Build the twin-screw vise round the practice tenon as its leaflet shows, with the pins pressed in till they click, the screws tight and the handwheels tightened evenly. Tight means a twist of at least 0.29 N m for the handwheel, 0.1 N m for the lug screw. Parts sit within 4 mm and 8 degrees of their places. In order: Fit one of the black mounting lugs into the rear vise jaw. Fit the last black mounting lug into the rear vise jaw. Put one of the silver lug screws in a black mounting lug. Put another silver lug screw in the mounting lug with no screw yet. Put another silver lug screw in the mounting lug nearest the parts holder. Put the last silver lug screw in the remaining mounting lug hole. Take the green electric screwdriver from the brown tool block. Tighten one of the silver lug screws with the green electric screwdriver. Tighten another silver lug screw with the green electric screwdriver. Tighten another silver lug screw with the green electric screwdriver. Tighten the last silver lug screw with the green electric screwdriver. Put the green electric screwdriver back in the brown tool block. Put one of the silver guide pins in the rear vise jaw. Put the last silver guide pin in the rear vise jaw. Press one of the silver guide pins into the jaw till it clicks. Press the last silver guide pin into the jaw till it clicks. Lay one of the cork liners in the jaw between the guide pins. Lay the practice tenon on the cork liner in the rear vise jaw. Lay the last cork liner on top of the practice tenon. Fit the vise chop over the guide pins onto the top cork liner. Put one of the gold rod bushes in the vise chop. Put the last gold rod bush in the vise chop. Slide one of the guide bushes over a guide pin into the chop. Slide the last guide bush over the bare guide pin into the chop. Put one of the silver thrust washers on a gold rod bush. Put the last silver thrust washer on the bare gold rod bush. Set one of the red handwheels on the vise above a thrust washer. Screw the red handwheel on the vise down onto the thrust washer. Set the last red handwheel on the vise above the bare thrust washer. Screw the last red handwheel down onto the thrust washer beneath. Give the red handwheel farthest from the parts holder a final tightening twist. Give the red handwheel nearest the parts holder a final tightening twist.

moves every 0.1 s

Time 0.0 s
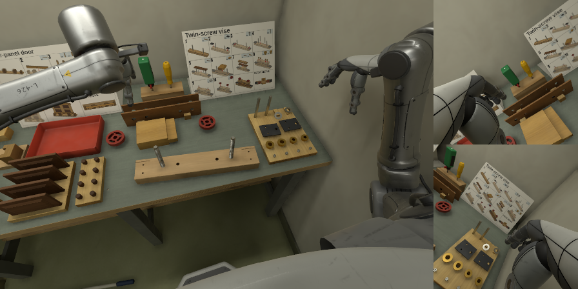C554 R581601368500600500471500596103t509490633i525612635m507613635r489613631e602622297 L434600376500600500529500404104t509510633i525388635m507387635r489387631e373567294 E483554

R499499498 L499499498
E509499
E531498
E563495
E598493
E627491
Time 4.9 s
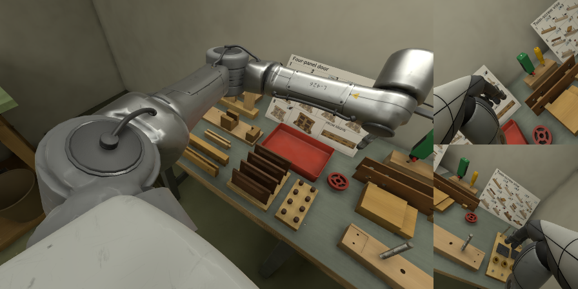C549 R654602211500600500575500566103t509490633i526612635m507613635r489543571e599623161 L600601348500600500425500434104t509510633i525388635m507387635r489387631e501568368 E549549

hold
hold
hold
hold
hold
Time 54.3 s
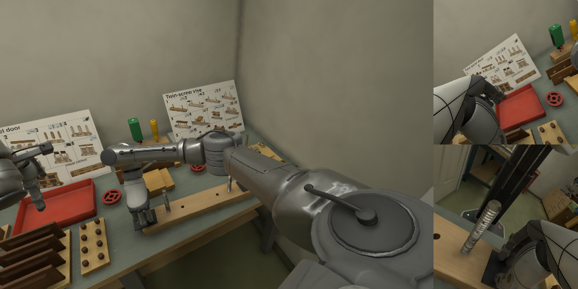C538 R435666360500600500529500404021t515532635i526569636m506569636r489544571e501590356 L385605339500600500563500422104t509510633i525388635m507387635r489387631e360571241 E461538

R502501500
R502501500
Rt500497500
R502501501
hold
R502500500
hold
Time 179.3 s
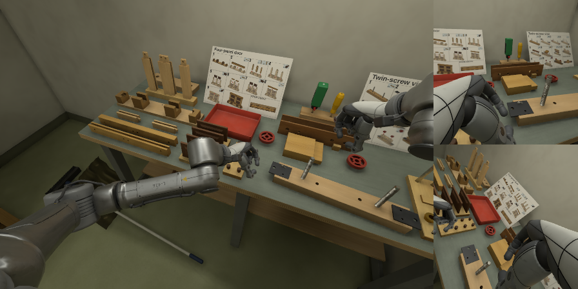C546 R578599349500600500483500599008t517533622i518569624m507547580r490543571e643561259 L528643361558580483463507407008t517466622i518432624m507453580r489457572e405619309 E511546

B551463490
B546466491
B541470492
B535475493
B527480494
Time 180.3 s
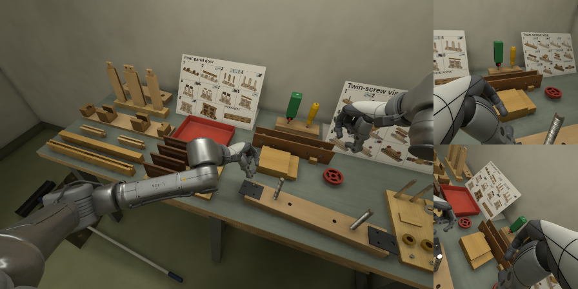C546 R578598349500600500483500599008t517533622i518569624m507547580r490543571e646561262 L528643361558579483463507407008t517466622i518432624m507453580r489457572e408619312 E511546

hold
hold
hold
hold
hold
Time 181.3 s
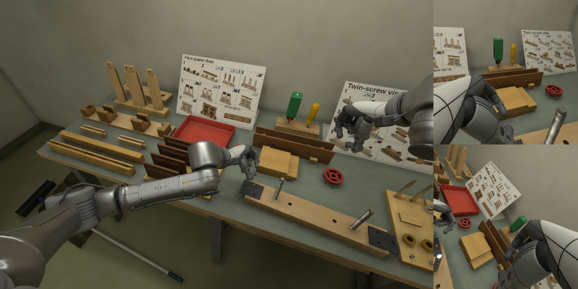C546 R578598349500600500483500599008t517533622i518569624m507547580r490543571e645561262 L529648361558580483463507407008t517466622i518432624m507453580r489457572e409621311 E511546

L499526498
L499523498
L500517499
L500509499
L499503499
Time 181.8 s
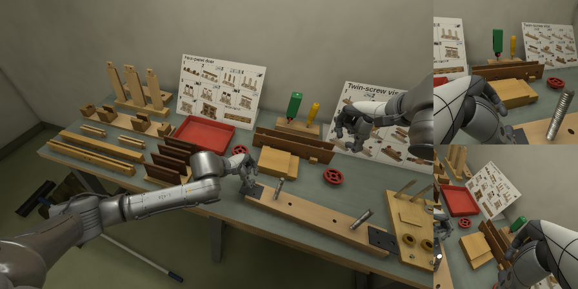C546 R578598349500600500483500599008t517533622i518569624m507547580r490543571e645561262 L529657361558579482463507407008t517466622i518432624m507453580r489457572e410625307 E511546

hold
hold
L499503499
L499508499
L499512499
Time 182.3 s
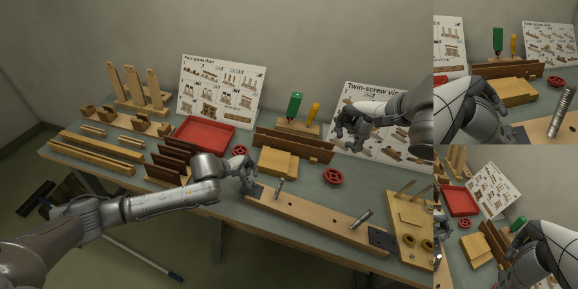C546 R578598349500600500483500599008t517533622i518569624m507547580r490543571e645561262 L529659361558579483463507407008t517466622i518432624m507453580r489457572e411626306 E511546

L499512499
L499511499
L500509499500501500500
L500505499
L499501499
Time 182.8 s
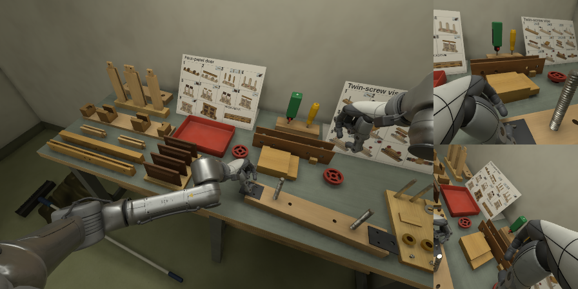C546 R578598349500600500483500599008t517533622i518569624m507547580r490543571e645561262 L529664361558580482462507408008t517466622i518432624m507453580r489457572e412627305 E511546

hold
hold
L499502499t500499500i500501500
L499505499500500499500t500498499i500502499r500500499
L499506499t500499500i500501500
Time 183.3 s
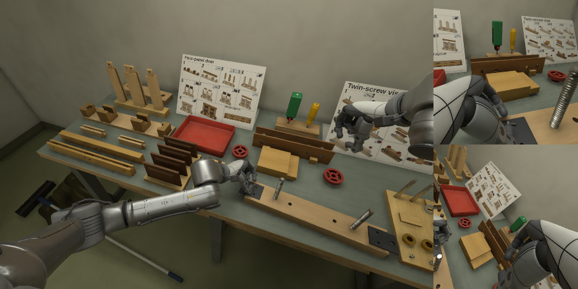C546 R578598349500600500483500599008t517533622i518569624m507547580r490543571e645561262 L529665361558579482462507408007t517466622i518433623m507453580r489457572e412627304 E511546

L499504499t500498499i500502499
L499502499t500496499i500504499m500500497r500500497
Lt500500501i500500501m500500501r500500501
Li500499501m500500501r500500501
hold
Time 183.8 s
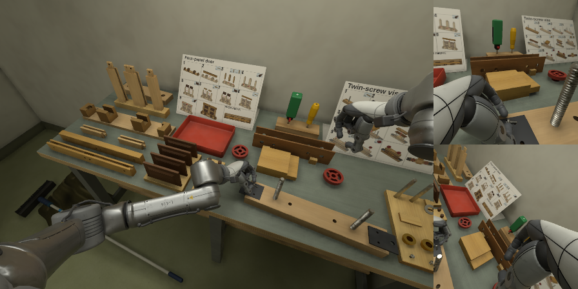C546 R578598349500600500483500599008t517533622i518569624m507547580r490543571e645561262 L529666361558579482462507408004t517463622i519434624m507453580r489457571e412628304 E511546

Lt500500501i500502500
Lt500497501i500505500
Lt500496501
Lt501495500i501505500
Lt501495500
Lt500498499i500503498m500500499r500500499
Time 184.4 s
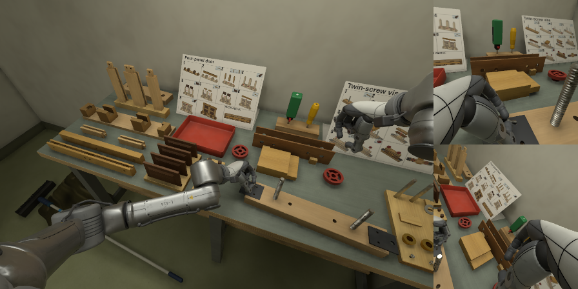C546 R578598349500600500483500599008t517533622i518569624m507547580r490543571e645561262 L529666361558579482462507408000t518460623i519438625m507453580r489457571e412628304 E511546

Lt500498499i500504498m500500497r500500497
hold
Li501503499m500500497r500500497
Lm500500497r500499497
hold
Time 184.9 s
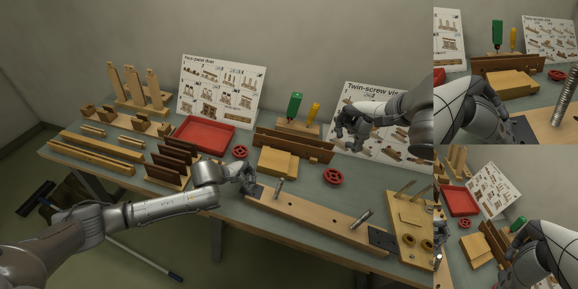C546 R578598349500600500483500599008t517533622i518569624m507547580r490543571e645561262 L529666361558579482462507408000t518460622i519438624m507453576r489456567e412628304 E511546

L500499499501500501500
L500498499504500506500e504496507
L500496499507500512500
L500495499509500515500
L501495498510500516500
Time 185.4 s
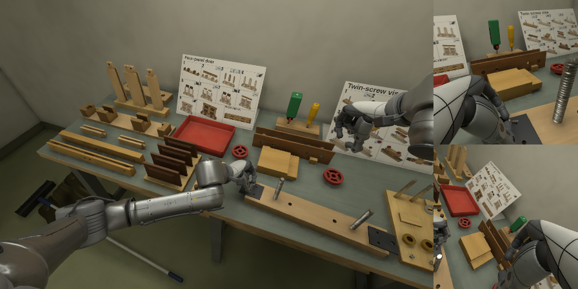C546 R578599349500600500483500599008t517533622i518569624m507547580r490543571e645561262 L529666361547587489461509408000t518459622i520440623m507453575r489456566e414627306 E511546

L502496498510500516500t501497499i500502499m500499499
L503497497510500516500
L503497497509500516500
L503497497509500515500
L504498496509501515500
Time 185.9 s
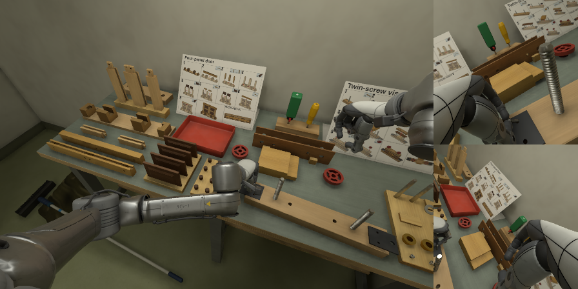C546 R578599349500600500483500599008t517533622i518569624m507547580r490543571e645561262 L529665361522598504458513410000t518459622i519440623m507452574r489456566e422625311 E511546

L504499496509501515500e520494512
L504499496508500515500e522493512
L504499497508500515500
L504499497508500514500
L503499497508500513500
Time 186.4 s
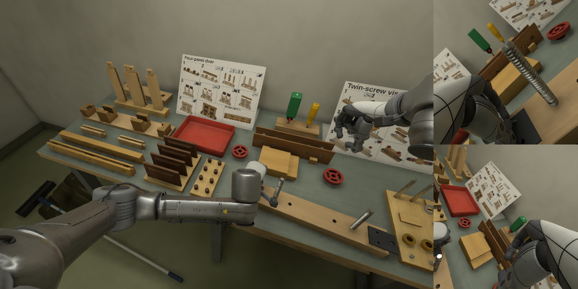C546 R578599349500600500483500599008t517533622i518569624m507547580r490543571e645561262 L530665360496598519454515412000t519457621i519441623m507452574r489456566e432623315 E511546

L501499498505500508500
Li500501500
hold
L499499499
Lt500499500
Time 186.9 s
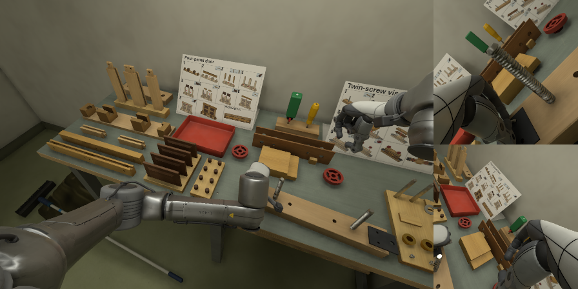C546 R578599349500600500483500599008t517533622i518569624m507547580r490543571e645561262 L530665360489597523453516413000t519457621i520441623m507452574r489456566e435623316 E511546

Lt500499500i500501500
Lt500499500
L499498499
L498494499t500499500
L497490500
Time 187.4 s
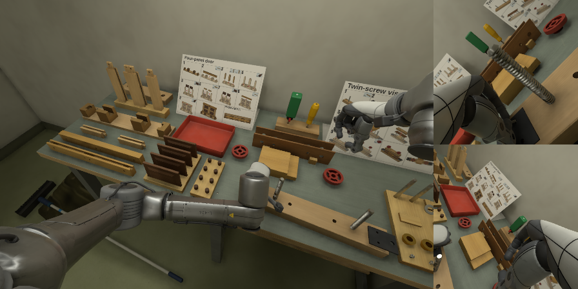C546 R578599349500600500483500599008t517533622i518569624m507547580r490543571e645561262 L530664360489597523453516413000t519456621i519442623m507452574r489456566e435623316 E511546

L494485502t499503500i499497500m499500502r500500502
L490482504t499509501i499492501m499501504r500501504
L487479505t498511501i499490501m500500506r500501505
L486477505m500501504
L486476505m500500502e490489510
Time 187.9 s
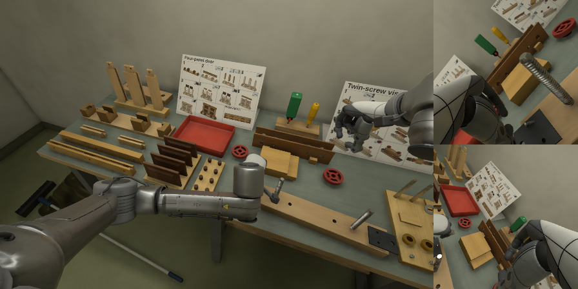C546 R578599349500600500483500599008t517533622i518569624m507547580r490543571e645561262 L526655362490597523453516413007t517466622i518432624m507453579r489457571e431620318 E511546

L487479505m500500501
L489482505
L491486503
hold
hold
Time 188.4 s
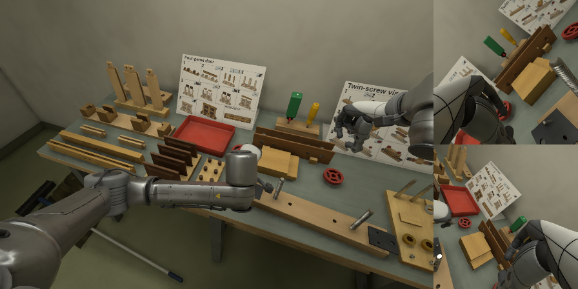C546 R578598349500600500483500599008t517533622i518569624m507547580r490543571e645561262 L521647364490597523453516413009t517467623i518431624m507453580r489457571e427616321 E511546

hold
L499491499
L499484500
L497480501500502499500
L493483503500505497500
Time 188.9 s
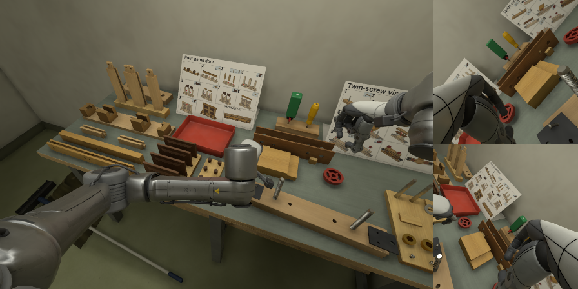C546 R578598349500600500483500599008t517533622i518569624m507547580r490543571e645561262 L521642364490597523453516413009t517467623i518431624m507453580r489457571e427615322 E511546

L483487510501509494500e468489502
L472491516501511492500e452486498
L461491521503511493500e444484494
L455486522504510494500e443481492
L453480521504508496500e446475493
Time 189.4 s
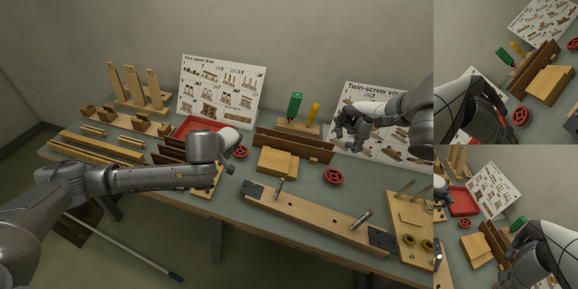C546 R578598349500600500483500599008t517533622i518569624m507547580r490543571e646561261 L505635374505596528440525424009t517467623i518431624m507453580r489457571e405608321 E511546

L455474518502507497500
L458467513500506498500
L460463508498505499500
L462460503494502500500
L462460498491500501500
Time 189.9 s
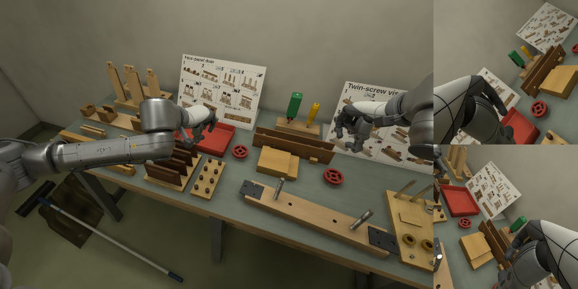C546 R578598349500600500483500599008t517533622i518569624m507547580r490543571e646561261 L485618379509597524435524428009t517467623i518431624m507453580r489457571e382589319 E511546

L463461493489497503500e473446500
L463465490489494504500e476449497
L466470489489492504500
L469475488490491503500
L474480489491491503500
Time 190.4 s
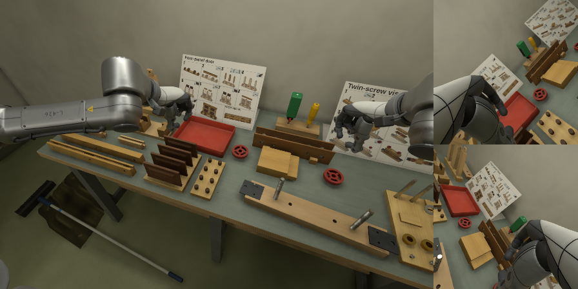C546 R578598349500600500483500599008t517533622i518569624m507547580r490543571e646561262 L467603373503600508442508419009t517467623i518431624m507453580r489457571e370566316 E511546

L478484491492492503500
L483488493494494502500
L487491494496495502500
hold
L497497498
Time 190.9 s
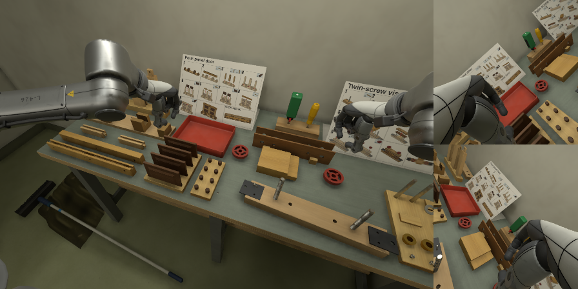C546 R578598349500600500483500599008t517533622i518569624m507547580r490543571e646561262 L461598371500600500449500414009t517467623i518431624m507453580r489457571e366558313 E511546

L499499499499500500500
hold
hold
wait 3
L501500499
hold
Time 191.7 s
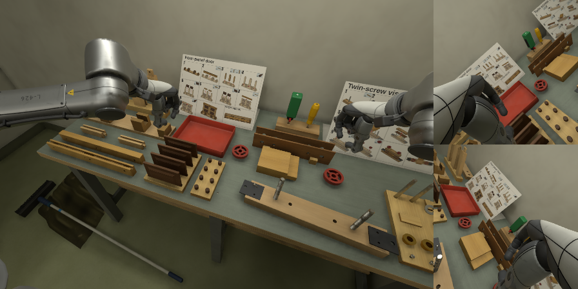C546 R578598349500600500483500599008t517533622i518569624m507547580r490543571e646561262 L461599371500600499449499414009t517467623i518431624m507453580r489457571e366558313 E511546

hold
hold
R495500504500502500500t500501500i500499500
R489502510500505500500t500504499i500497499m500500498r500500498
R481507514500509500500t500502500i500498500m499500500r499500500
R474512514500512500500t500502499i500498499
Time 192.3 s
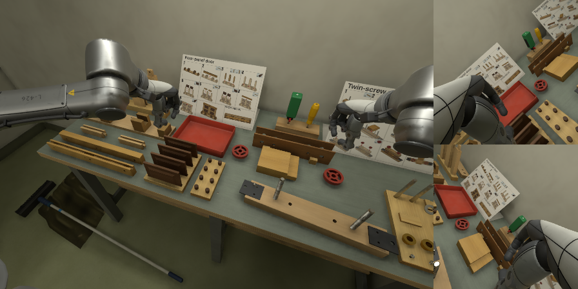C546 R574600353499600499490501599005t517535622i518567623m507547579r489543570e643564268 L461599371500600500449499414009t517467623i518431624m507453580r489457571e366558313 E511546

R466517511501515499500t500500501i500499500r500500501
R461521509501517499500t500499500m500500501
R457522506501519500500t500499500
R457523503500519500500
R457523499500519499500
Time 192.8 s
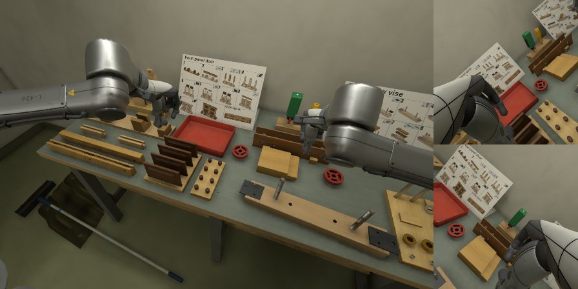C546 R557609357499600500517500599005t517535622i518566624m507547580r489543571e626579288 L461599370500600499449499414009t517467623i518431624m507453580r489457571e366558313 E511546

R458523498500519499500
R459523500500519499500e456514534
R460524502500518500500e460497534
R467529504501515499500e469485530
R476536504501511499500e474492521
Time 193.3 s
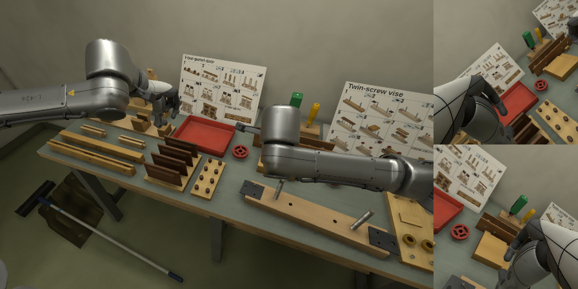C546 R537622358500600500548500588005t517534622i518566624m507547580r489543571e606584305 L461599370500600499449499414009t517467623i518431624m507453580r489457571e367558313 E511546

R488543502500506500500e484508507
R497548499e492520496
R501546498e497523491
R502541498e497520491
R501535498e497517492
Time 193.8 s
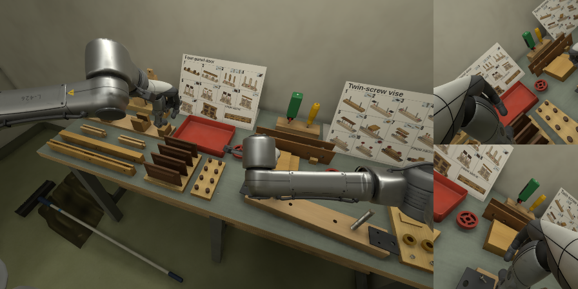C546 R532644359501600500554500584005t517534622i518566624m507547580r489543571e600591305 L461598370500600500449499414009t517467623i518431624m507453580r489457571e367558313 E511546

R500530499e497514494
R501522499 L500499499
R501516499
R501509498
hold
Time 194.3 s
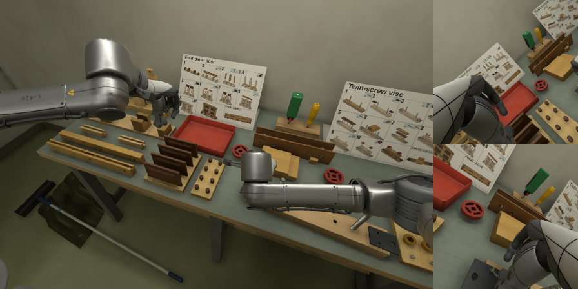C546 R532657359500600500554500584005t517534622i518566624m507547580r489543571e599596303 L461599370500600499449499414009t517467623i518431624m507453580r489457571e367558313 E511546

hold
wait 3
R501499500
hold
hold
hold
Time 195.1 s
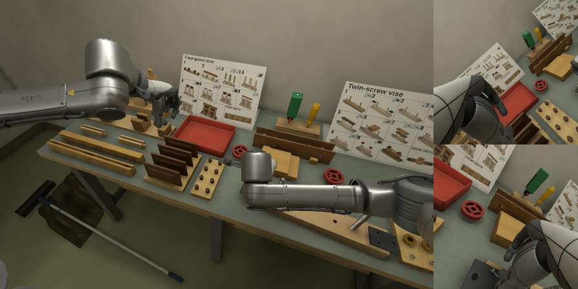C546 R532657359500600500554500584005t517534622i518566624m507547580r489543571e599596303 L461599370500600499449499414009t517467623i518431624m507453580r489457571e367558313 E511546

R501505499500503500500
R501510498500506500500t500503499i500497499m500500498r500500498
R501514498500507500500t500501500i500499500m500501500r500500501
R501514498501507500500t500501500i500498500r500500501
R501513498501506500500t500502500i500498499m500500499r500500498
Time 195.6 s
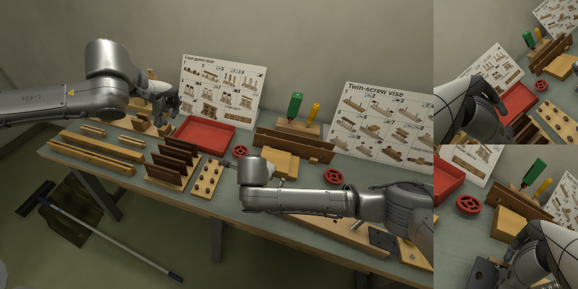C546 R532663359500600500562500578004t517536622i518565624m507547579r489543572e596600302 L461599370500600499449499414009t517467623i518431624m507453580r489457571e367558313 E511546

R501510498t500500501i500500501m500500501r500501500
R502509499500501500500i500501500r500500501
R501508499r500500502e498500501
hold
hold
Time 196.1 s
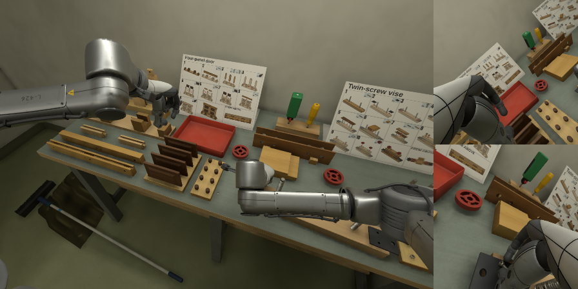C546 R532667359500600500564500577004t517536622i519566623m507547580r489544572e595602301 L461599371500600500449500414009t517467623i518431624m507453580r489457571e367558313 E511546

hold
R501501499t500504500i500497500
Rt501505500i500496500
Ri500496500
Rt501505500i501495500
Rt501505500
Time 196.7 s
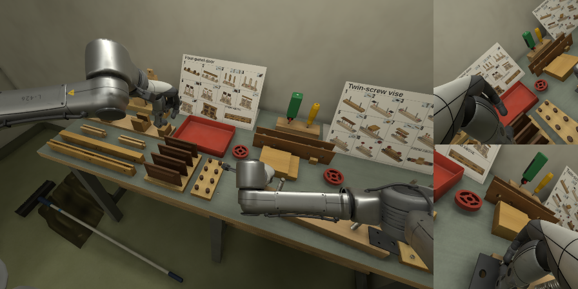C546 R532667359500600500564499577000t518541622i519564624m507547580r489544572e595602301 L461599371500600499449499414009t517467623i518431624m507453580r489457571e367558313 E511546

Rt501505500i501495500
Ri500495500
Ri500494500
hold
Ri500497499
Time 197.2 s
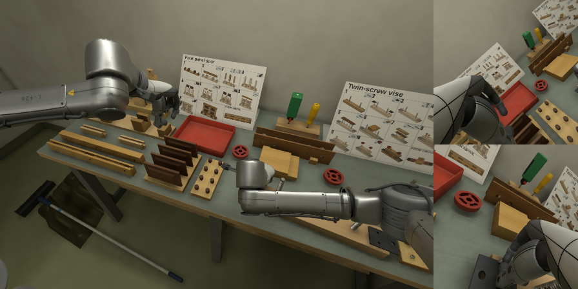C546 R533667360500600501564499577000t519546623i519562625m507547580r489544572e595602301 L461599371500600499449499414009t517467623i518431624m507453580r489457571e367558313 E511546

Rt500504498i501495497m500500498r500500498
R500502497t500505498i501494497m500500496r500500497
R500501497i501494497r500500497
Rt500505498m500500497r500500497
Rm500500497r500500497
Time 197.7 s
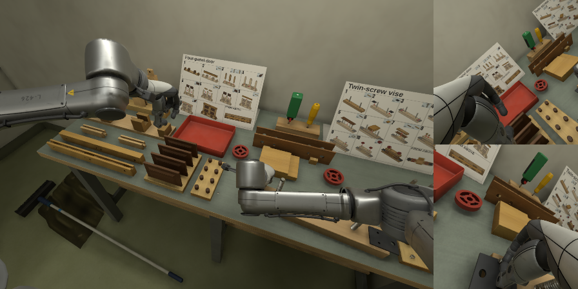C546 R532667359500600500564500577000t519546622i519561623m507547576r489544568e595602301 L461599371500600499449499414009t517467623i518431624m507453580r489457571e367558313 E511546

Rm500500497r500500497
Rm500500497r500500497
Rm500500497r500501497
hold
R501497499m500501498r500501498
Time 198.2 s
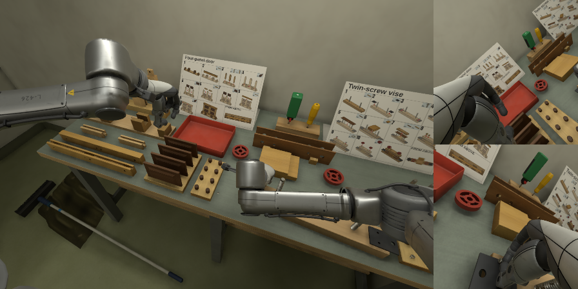C546 R532667359500600500564500577000t519546622i519561623m507547572r489544564e595602301 L461599371500600499449499414009t517467623i518431624m507453580r489457571e367558313 E511546

R501494499
R500491499t500504498i500496499m500501499r500501499
R500490498i500497499r500501500
R501489498m500500501r500500501
R501490499
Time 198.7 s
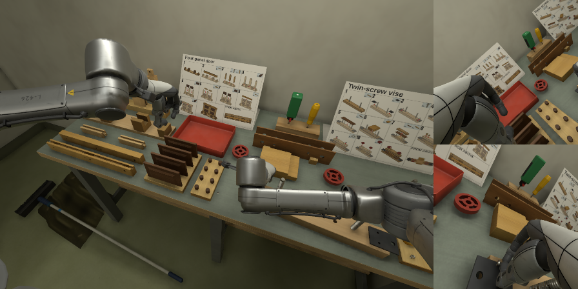C546 R532663359500600500564500577000t519546622i519560624m507548570r489546563e596601301 L461599370500600499449499414009t517467623i518431624m507453580r489457571e367558313 E511546

R501490499m500499502
R500490499
R501491499
hold
Rt500504498
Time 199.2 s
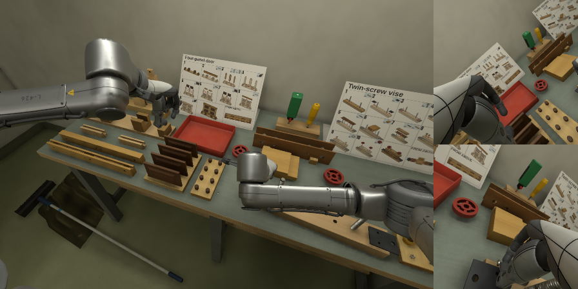C546 R533659359500600500564500577000t519546622i519560624m507547572r489545563e597599302 L461599370500600499449499414009t517467623i518431624m507453580r489457571e367558313 E511546

R500499499m500501500
Rt500505498m500501499
Rt500505498
R501498499t500505498
R501490499t500505498r500500499
R501480499t500505498e502490505
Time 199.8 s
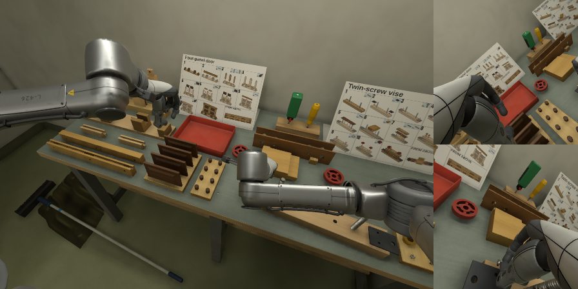C546 R532657359500600500564500577000t519547622i519561624m507548571r489545563e597599302 L461599370500600499449499414009t517467623i518431624m507453580r489457571e367558313 E511546

R501469499t500505498m500500499r500501499e503484508
R502462501500500501500i501496499e505481508
R505461509499497505500e513480504
R510466517498493510500e522478499
R516472524498489513500
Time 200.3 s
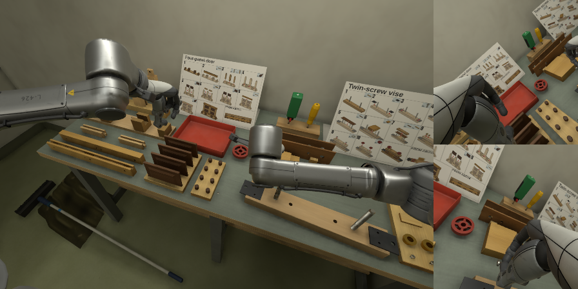C546 R534641363494600499560505580000t519547622i519560624m507548570r489546562e603590304 L461599370500600499449499414009t517467623i518431624m507453580r489457571e367558313 E511546

R521476528499488515500
R529478529501487515500t500506497i500496498
R535478528502486514500
R541481526504485514500
R543486523505485514500e532487474
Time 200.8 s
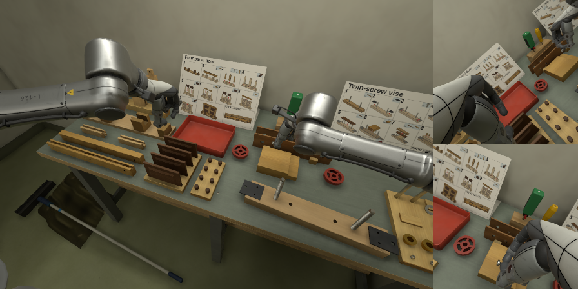C546 R549629378469595495534516593000t519547622i519561624m507548570r489546562e619581295 L461598370500600499449500414009t517467623i518431624m507453580r489457571e366558313 E511546

R542492519506486514500e528490474
R539496515506487514500e523492477
R532500511505487515500
R524504508505488515500
R515506505504489516500
